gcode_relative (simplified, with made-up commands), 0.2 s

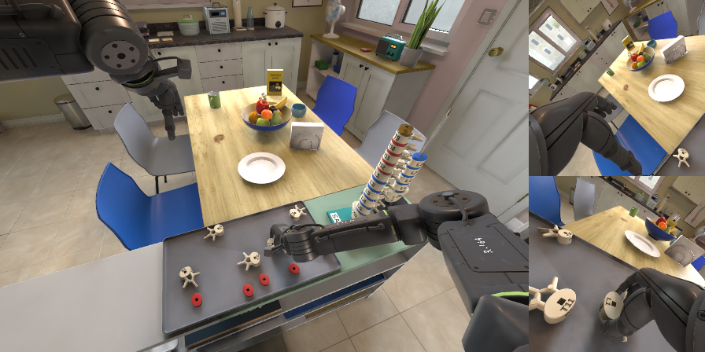R 463 -87 27, 0 20 -98, 100 2 0, 30, tips 12 10 104, 12 69 105, 6 37 62, -8 34 55, -18 33 50. L 555 120 435, 0 0 -100, -100 0 0, 81, tips 13 10 103, 18 -89 104, 3 -90 105, -11 -90 102, -24 -88 86. Base. Head -8 44. Camera 135 -12 662, 71 -10 -70, -14 -99 0

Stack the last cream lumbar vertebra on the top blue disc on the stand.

T1 G91 G1 X-0.4 Y-0.1 Z-1.0 A0.0 B0.0 C0.0 S24.7
T1 M100 (thumb) 0.1 2.8 0.0
T1 M100 (index) 0.0 -4.2 0.0
